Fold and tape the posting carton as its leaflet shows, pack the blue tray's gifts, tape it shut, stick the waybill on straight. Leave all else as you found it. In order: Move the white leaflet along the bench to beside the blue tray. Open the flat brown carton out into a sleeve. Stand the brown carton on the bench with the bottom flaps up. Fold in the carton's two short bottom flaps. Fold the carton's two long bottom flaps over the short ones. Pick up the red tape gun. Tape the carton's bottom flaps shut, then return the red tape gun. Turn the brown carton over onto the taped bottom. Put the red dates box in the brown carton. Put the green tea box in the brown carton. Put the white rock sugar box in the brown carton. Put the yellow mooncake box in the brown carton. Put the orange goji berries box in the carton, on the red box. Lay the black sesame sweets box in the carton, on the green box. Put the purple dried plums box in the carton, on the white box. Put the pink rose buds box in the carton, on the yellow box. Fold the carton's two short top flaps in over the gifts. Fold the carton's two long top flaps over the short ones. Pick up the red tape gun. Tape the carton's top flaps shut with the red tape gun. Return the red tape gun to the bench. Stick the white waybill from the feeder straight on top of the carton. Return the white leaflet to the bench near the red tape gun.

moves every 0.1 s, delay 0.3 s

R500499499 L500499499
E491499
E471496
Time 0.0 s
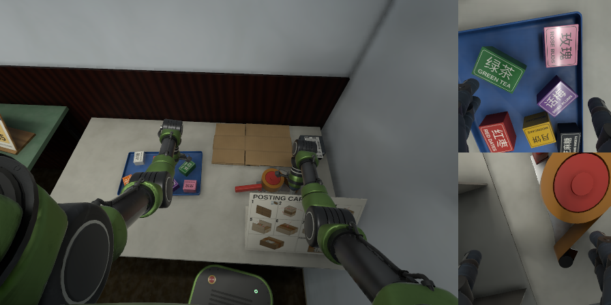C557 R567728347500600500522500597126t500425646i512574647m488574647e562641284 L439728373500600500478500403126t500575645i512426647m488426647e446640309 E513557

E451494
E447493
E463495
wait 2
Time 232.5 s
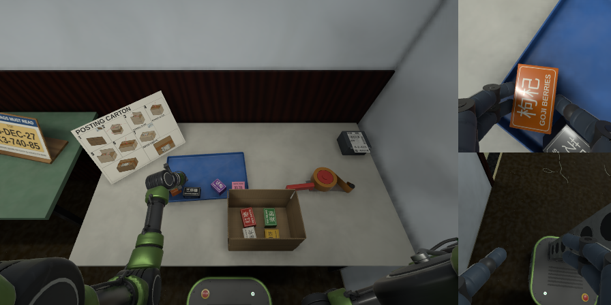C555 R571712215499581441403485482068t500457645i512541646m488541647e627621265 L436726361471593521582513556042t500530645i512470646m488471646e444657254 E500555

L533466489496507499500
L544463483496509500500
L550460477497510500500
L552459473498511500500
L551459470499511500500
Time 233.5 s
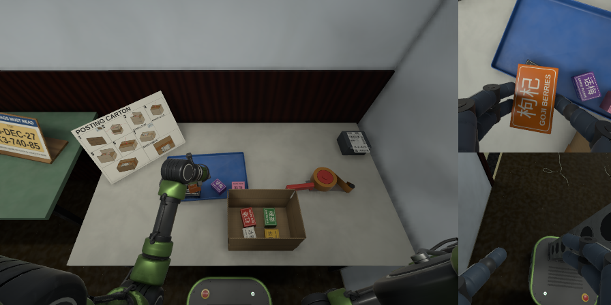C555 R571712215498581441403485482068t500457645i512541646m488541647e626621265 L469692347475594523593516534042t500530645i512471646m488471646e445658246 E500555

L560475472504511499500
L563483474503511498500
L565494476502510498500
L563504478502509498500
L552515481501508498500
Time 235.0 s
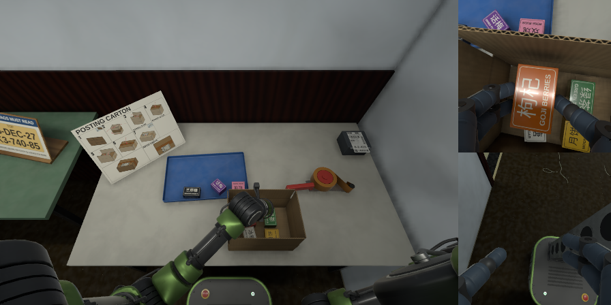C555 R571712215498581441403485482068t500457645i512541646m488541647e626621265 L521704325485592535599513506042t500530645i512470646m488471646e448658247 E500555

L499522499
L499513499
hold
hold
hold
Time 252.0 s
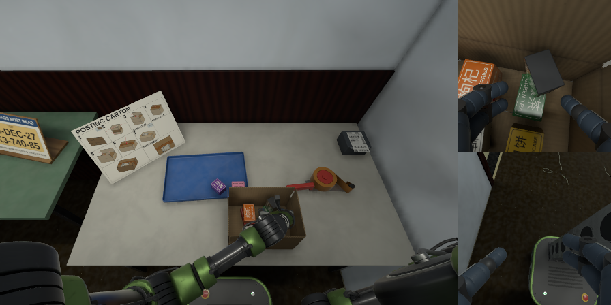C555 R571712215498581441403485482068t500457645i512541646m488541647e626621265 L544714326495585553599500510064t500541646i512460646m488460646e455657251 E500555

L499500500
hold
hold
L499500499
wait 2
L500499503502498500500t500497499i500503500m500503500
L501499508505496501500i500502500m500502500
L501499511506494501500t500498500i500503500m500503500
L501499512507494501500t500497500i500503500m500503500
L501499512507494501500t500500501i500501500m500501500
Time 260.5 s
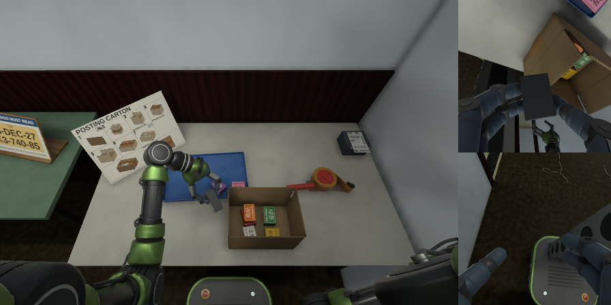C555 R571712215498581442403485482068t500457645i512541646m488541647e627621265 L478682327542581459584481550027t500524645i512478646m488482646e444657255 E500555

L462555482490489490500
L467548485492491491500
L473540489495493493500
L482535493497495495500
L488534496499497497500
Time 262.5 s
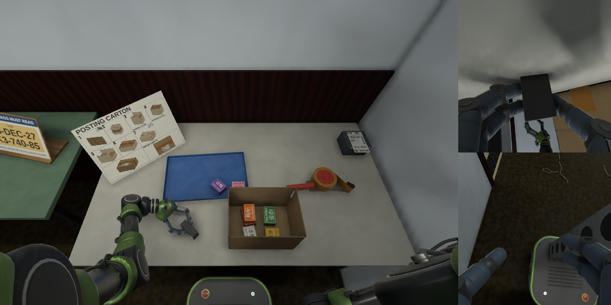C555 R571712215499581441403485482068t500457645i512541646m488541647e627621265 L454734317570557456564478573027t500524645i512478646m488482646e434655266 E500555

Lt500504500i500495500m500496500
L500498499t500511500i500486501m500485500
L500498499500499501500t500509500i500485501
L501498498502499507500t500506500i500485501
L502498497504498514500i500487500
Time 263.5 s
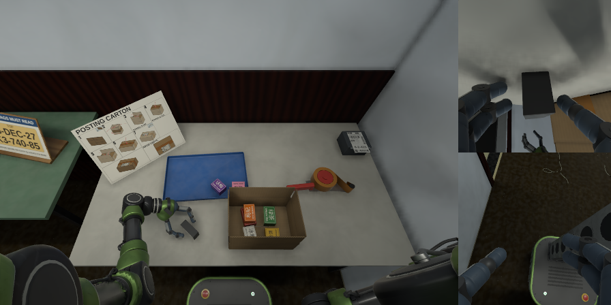C555 R571712215499581441403485482068t500457645i512541646m488541647e627621265 L455733316558572461566487574058t500536645i512457646m488465647e441657253 E500555

L505497497509498520500i500507500
L505498496510498519500
L505499495512498518500
L504499494513499517500i500501500
L504499495514500517500
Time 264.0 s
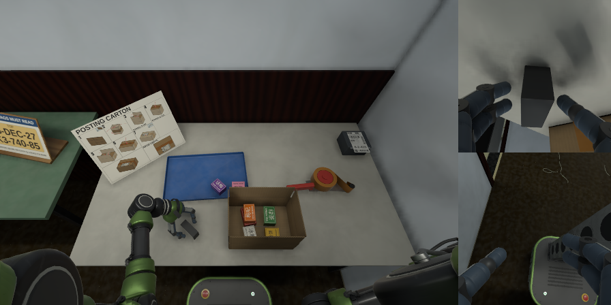C555 R571712215499581441403485482068t500457645i512541646m488541647e626621265 L457732316533590473565499576054t500536645i512464647m488465647e446658237 E500555

L504500495514500516500
L504501495514500516500
L504501495515500516500
L504501496515500517500
L503501496515500517500
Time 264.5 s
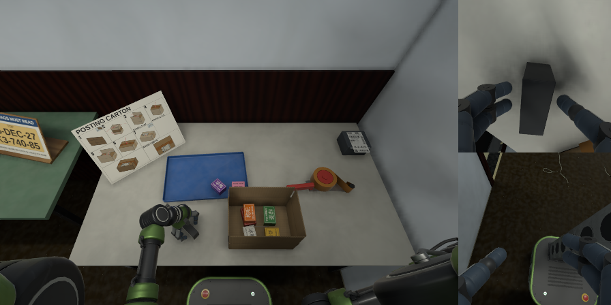C555 R571712215498581441403485482068t500457645i512541646m488541647e626621265 L458733314508599493564500576054t500536645i512465647m488465647e445655222 E500555

L502501497514500517500
L502502497514500516500
L502502498514500515500
L502501499510500510500
hold
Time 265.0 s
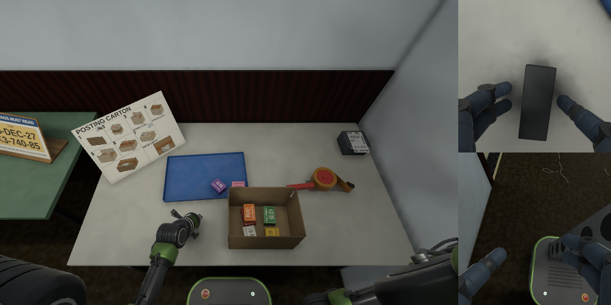C555 R571712215498581442403485482068t500457645i512541646m488541647e626621265 L459733314481597515564501577054t500536645i512465647m488465647e436652213 E500555

L499500500502500501500
hold
L499500499
hold
hold
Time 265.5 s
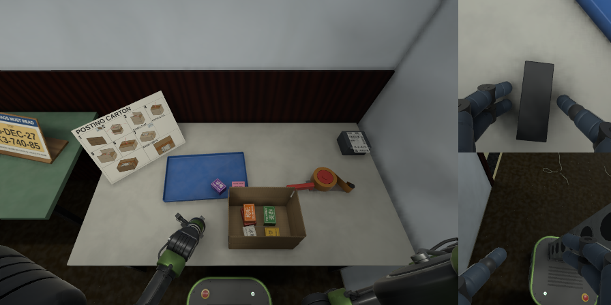C555 R571712215498581442403485482068t500457645i512541646m488541647e626621265 L459733314473593523564499577054t500536645i512465647m488465647e431652213 E500555

Lt500496500i500504500m500504500
Lt500495500i500505500m500505500
Lt500495500i500505500m500505500
Lt500495500i500505500m500505500
Lt500495500i500505500m500505500
Lt500495500i500505500m500505500
Lt500495500i500505500m500505500
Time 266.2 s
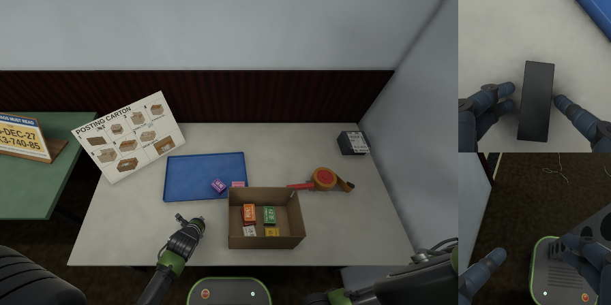C555 R571712215498581442403485482068t500457645i512541646m488541647e626621265 L459733314473593523564499577045t500531645i512469647m488470647e431651213 E500555

Lt500495500i500505500m500505500
Lt500495500i500505500m500505500
Lt500495500i500505500m500505500
Lt500501500i500505500m500502500
Lt500498499i500501499
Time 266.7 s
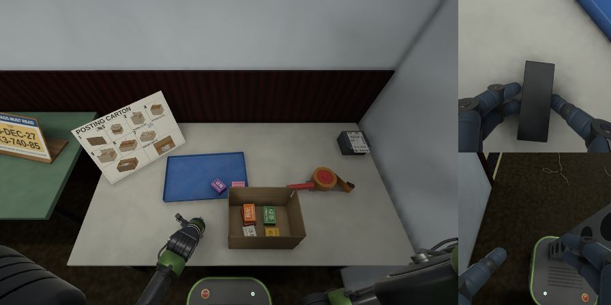C555 R571712215498581442403485482068t500457645i512541646m488541647e626621265 L459733314473593523564499577030t500524645i512477647m488477647e431651213 E500555

Lt500494498i500504499m500504499
Lt500489497i500505498m500507498
Lt500489497i500507498m500508498
Li500508498
Lm500509497
hold
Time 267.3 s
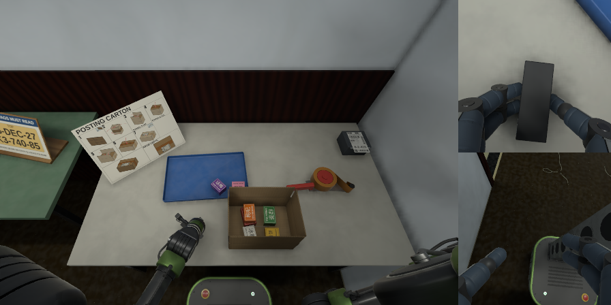C555 R571712215498581442403485482068t500457645i512541646m488541647e626621265 L459733314473593523564499577025t500521645i512479647m488479647e431651213 E500555

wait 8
L499497500
L499485500
L500471500
L502462499
L504459500499501499500
L508460500499502498500
L513460501499504497500
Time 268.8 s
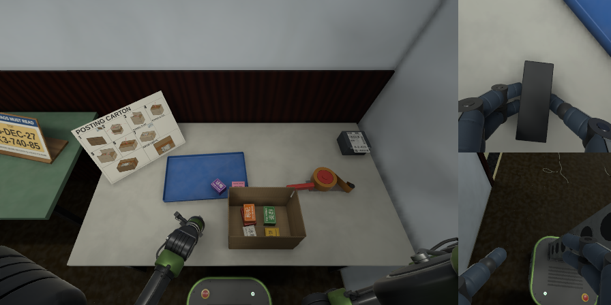C555 R571712215498581441403485482068t500457645i512541646m488541647e626621265 L460725314473593523564499576025t500521645i512479647m488479647e430651211 E500555

L522455504499507496500
L530448506499510495500
L536443509500513495500
L539443509502515496500
L543446510503517498500
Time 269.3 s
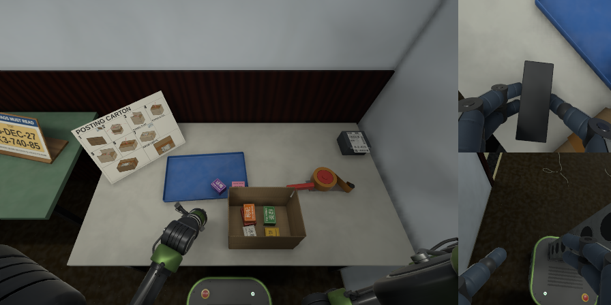C555 R571712215499581442403485482068t500457645i512541646m488541647e627621265 L467706315480595524570497571025t500521645i512479647m488479647e429651212 E500555

L547451510503518499500
L552458510502519500500
L558465509501520501500
L563475507500521502500
L566485505499521502500
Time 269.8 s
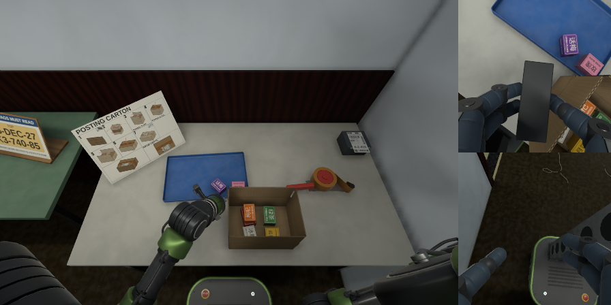C555 R571712215499581442403485482068t500457645i512541646m488541647e627621265 L485684319489594531584493553025t500521645i512479647m488479647e430654221 E500555

L568493504498520503500
L569499504498519503500
L569503505499518503500
L566506506500517502500
L554510507502513501500
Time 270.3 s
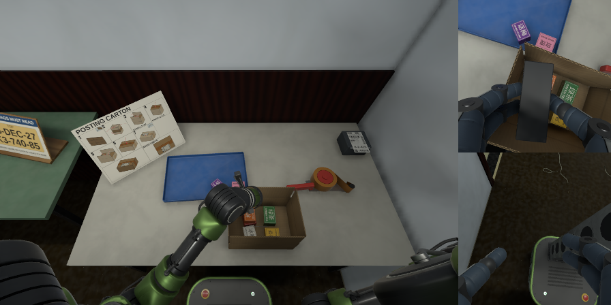C555 R571712215499581441403485482068t500457645i512541646m488541647e626621265 L518676323495594533598498521025t500521645i512479647m488479647e446658246 E500555

L540516508503509500500
L525529506502506499500
L515542504502504499500
L506555502
L501561500
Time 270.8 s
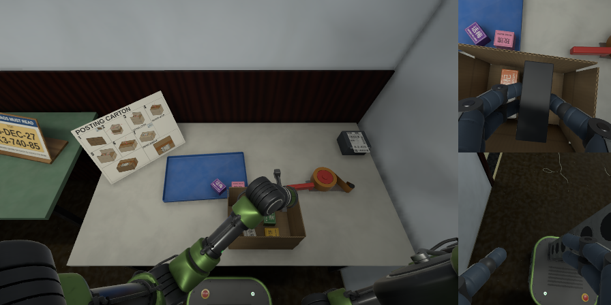C555 R571712215498581441403485482068t500457645i512541646m488541647e626621265 L541682326499594535600501502025t500521645i512479647m488479647e459656255 E500555

L498560499
L497554499
L497547499
L497540500
L498532499
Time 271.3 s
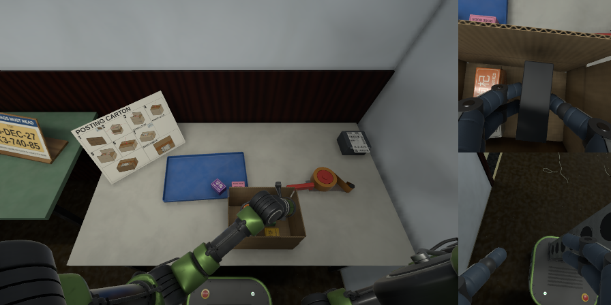C555 R571712215498581442403485482068t500457645i512541646m488541647e626621265 L543707327499593536600501501025t500521645i512479647m488479647e457656254 E500555

L499524499500500499500
L499514499
hold
hold
hold
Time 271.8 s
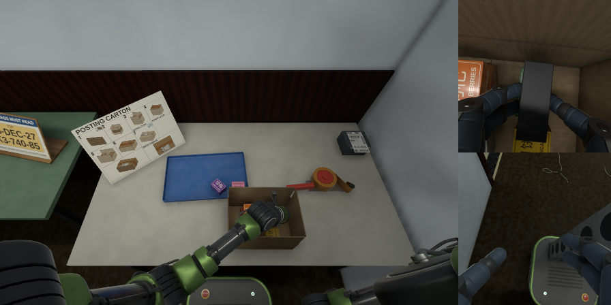C555 R571712215498581441403485482068t500457645i512541646m488541647e626621265 L543721327500593536600500501025t500521645i512479647m488479647e457656254 E500555

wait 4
L499498499
hold
hold
hold
L500500499t500493498i500506498m500506498
Lt500498499i500502499m500502499
Lt500501500i500499500m500499500
Lt500502500i500498500m500498500
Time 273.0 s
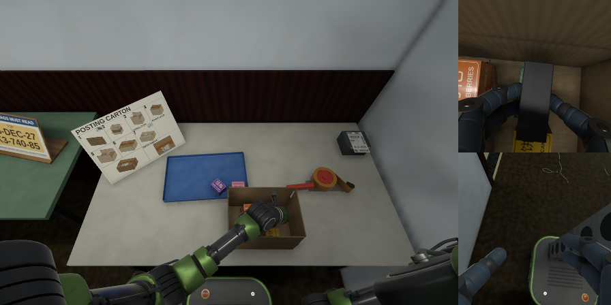C555 R571712215498581441403485482068t500457645i512541646m488541647e626621265 L543721327500593536600500501025t500521645i512479647m488479647e457656254 E500555

L499498499t500503500i500497500m500497500
L499495499t500504500i500496500m500496500
L498485499t500512500i500488500m500489500
L499473499t500519500i500481500m500482500
L499463499t500518500i500482500m500482500
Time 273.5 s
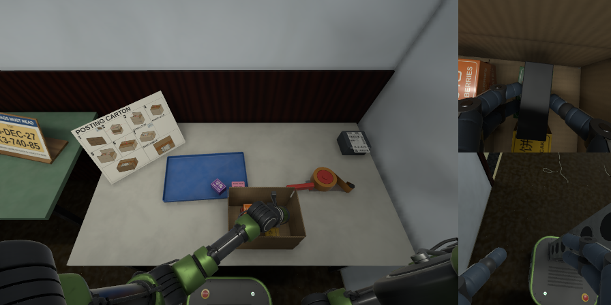C555 R571712215498581441403485482068t500457645i512541646m488541647e626621265 L543722327500593536600500501030t500524645i512477647m488476647e457656254 E500555

L499457499
L498451499
L498447500
L496444502499499500500
L494446506499497500500
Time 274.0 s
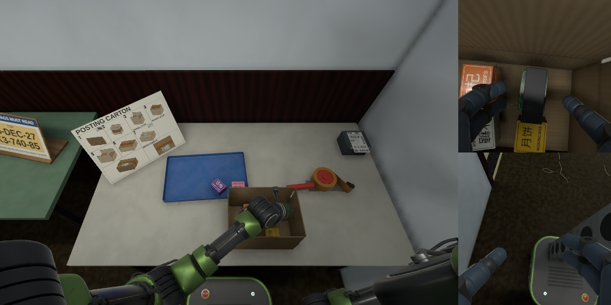C555 R571712215498581441403485482068t500457645i512541646m488541647e626621265 L543707327500593536600499500072t500545645i512456647m488456647e457657254 E500555

L489455514497494500500
L482465523496492500500
L470476536494489499500
L459484548493487498500
L451493554493486497500
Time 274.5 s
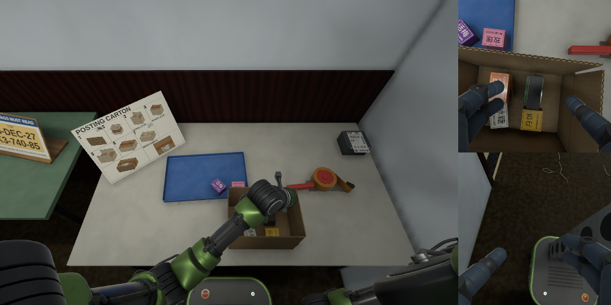C555 R571712215498581441403485482068t500457645i512541646m488541647e626621265 L541686329500594535600499504074t500546645i512455647m488455647e459656256 E500555

L447502555494485496500
L445516549494483494500
L445528542493480493500
L447542530492478494500
L449551521491476495500
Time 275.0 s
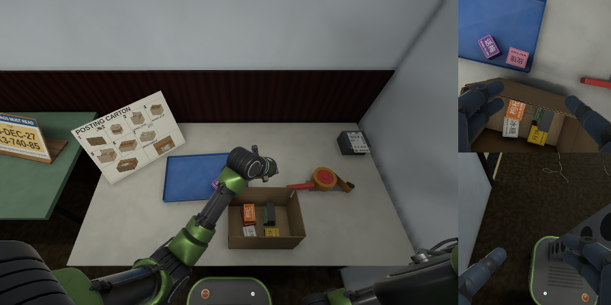C555 R571712215498581441403485482068t500457645i512541646m488541647e626621265 L521681352498597523597496526074t500546645i512455647m488455647e458654266 E500555

L452558512490476496500
L454559507490478497500
L459552503491482499500
L465540501493487500500
L478524500496492501500
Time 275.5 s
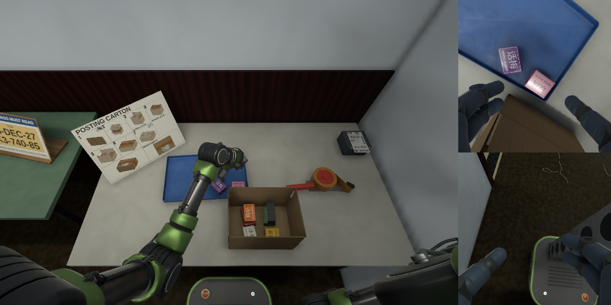C555 R571712215498581442403485482068t500457645i512541646m488541647e626621265 L501699363501599510583494555074t500546645i512455647m488455647e454654268 E500555

L489510499
hold
hold
hold
L498514501t500496500i500504500m500504500
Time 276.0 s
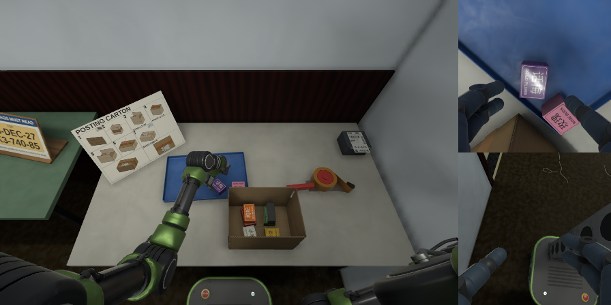C555 R571712215498581441403485482068t500457645i512541646m488541647e626621265 L487716364500600500571500570074t500546645i512455647m488455647e451654268 E500555

L496527502t500495500i500505500m500505500
L496535502t500495500
L496533502t500495500i500505500m500505500
L498529501t500495500i500505500m500505500
L498525500t500495500i500505500m500505500
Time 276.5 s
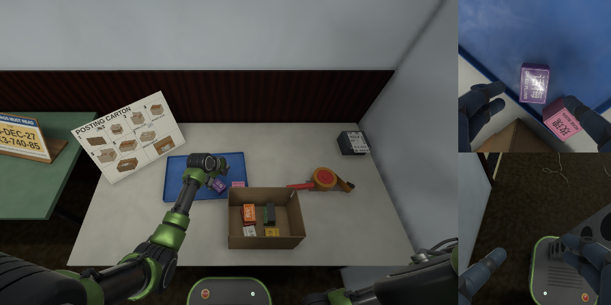C555 R571712215498581442403485482068t500457645i512541646m488541647e626621265 L487722364500600500571500570067t500542645i512459647m488458647e451654270 E500555

L499515499t500495500i500505500m500505500
L499507499t500495500i500505500m500505500
Lt500495500i500505500m500505500
Lt500495500i500506500m500505500
Lt500495500i500506500m500505500
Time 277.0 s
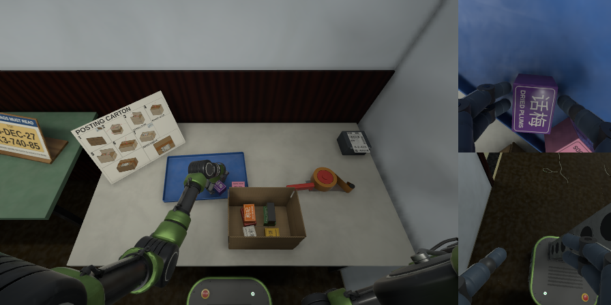C555 R571712215498581441403485482068t500457645i512541646m488541647e626621265 L486733365500600500571500570053t500535645i512465647m488465647e452653272 E500555

Lt500495500i500506500m500505500
Lt500499500i500501500m500501500
Lt500496499i500504499m500503499
Lt500492498i500507498m500506498
L499497499t500489497i500509498m500508498
L499485499
L499471499i500509498
L501461498500501500500m500508499
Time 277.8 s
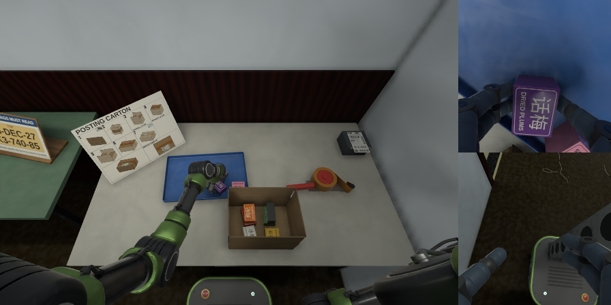C555 R571712215498581441403485482068t500457645i512541646m488541647e626621265 L486733365500600500571500570042t500530646i512471647m488471647e452653272 E500555

L503458497499502500500
L507460495498505501500
L511459493497507501500
L517452491497510502500
L521443488498513502500
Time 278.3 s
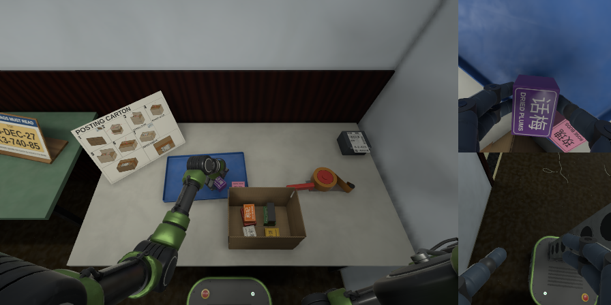C555 R571712215498581441403485482068t500457645i512541646m488541647e626621265 L487720364500600500572500569041t500529645i512471647m488471647e451654269 E500555

L523437484500515501500
L525437479502515500500
L527442472503515500500
L529449463502515499500
L531460453501515499500
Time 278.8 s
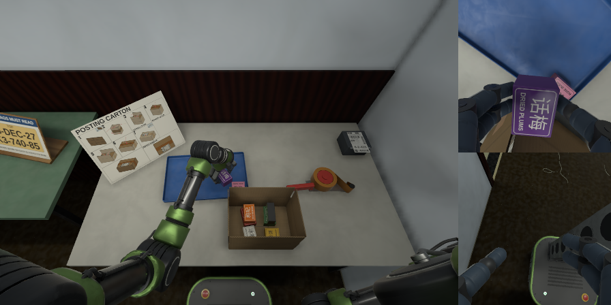C555 R571712215498581441403485482068t500457645i512541646m488541647e626621265 L494699360497600498582503557041t500529645i512471647m488471647e453654270 E500555

L532472446499515499500
L531484440498515499500
L528495436497516499500
L525504434496517499500
L521510435496518499500
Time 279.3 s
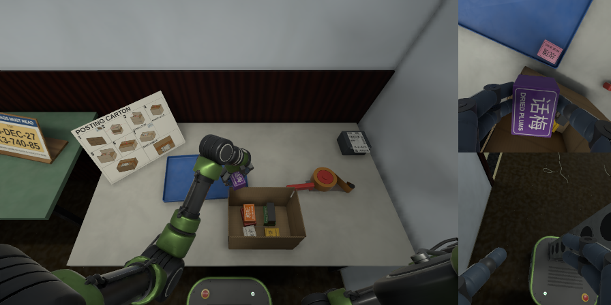C555 R571712215498581441403485482068t500457645i512541646m488541647e626621265 L508678344498600502593501537041t500529645i512471647m488471647e455655265 E500555

L515517446498517499500
L510524459500515498500
L505535474501511498500
L503545484501507499500
L501554492
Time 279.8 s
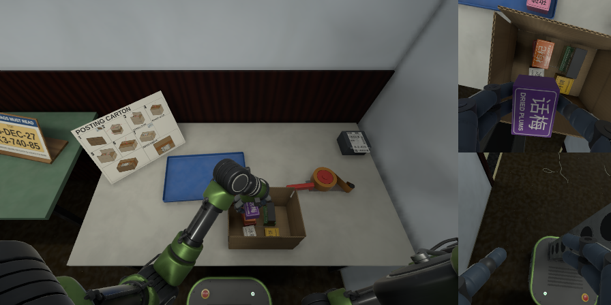C555 R571712215498581441403485482068t500457645i512541646m488541647e626621265 L519681315499600499600501509041t500529645i512471647m488471647e450657251 E500555

L500559496
L499557498
L499551499
L499543499
L499537499
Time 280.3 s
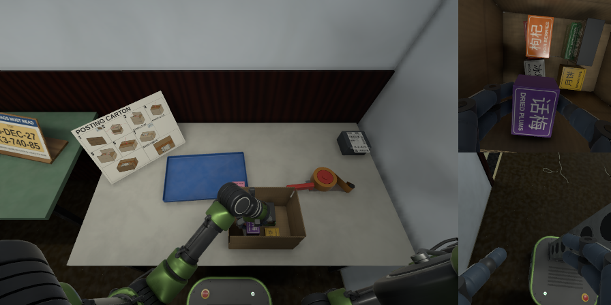C555 R571712215498581441403485482068t500457645i512541646m488541647e626621265 L521700309500600500600500501041t500529645i512471647m488471647e446658246 E500555

L499530499
L499523499
L499513499
hold
L499501499
